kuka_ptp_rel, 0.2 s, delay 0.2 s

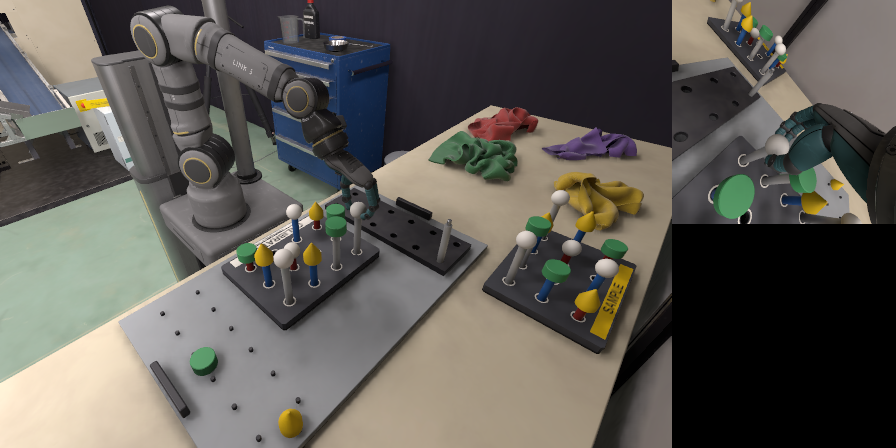R joints -37 -10 -20 120 -18 35 24, 447 102 139, 0 0 -100, 100 9 0, 27, tips 13 20 105, 20 59 105, 5 59 105. Torso joints 497. Base. Camera 799 -297 514, -57 55 -61, 70 71 -1

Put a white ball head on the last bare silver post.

GRIP(30.9)
SET_thumb({thumb_x -0.1, thumb_y -1.7, thumb_z 0.2})
SET_index({index_x -0.3, index_y 2.6, index_z -0.6})
SET_middle({middle_x 0.0, middle_y 2.5, middle_z -0.5})
